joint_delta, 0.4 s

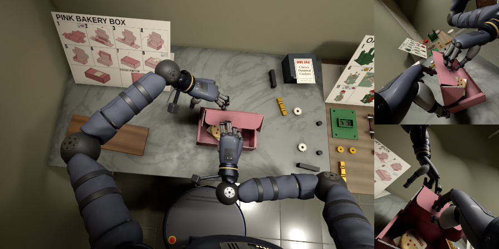R joints 42 14 -99 112 -47 -100 91, 455 36 160, 76 1 -64, 64 0 76, 15, tips 15 32 124, 24 61 126, 6 62 126, -10 40 66, -22 39 59. L joints 64 41 -71 86 111 -63 -53, 525 96 179, -10 -17 -98, -5 98 -17, 96, tips 15 12 122, 23 -102 125, 6 -106 125, -10 -40 66, -22 -39 59. Torso joints 843. Base. Camera 245 155 947, 26 1 -97, 10 -100 1

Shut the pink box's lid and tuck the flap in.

R450497488476450504515501t500500500i500500500m500502501r500500500l500500500 L464546495586470553514500t500500500i503502500m500500500r500500500l500500500 B500500500
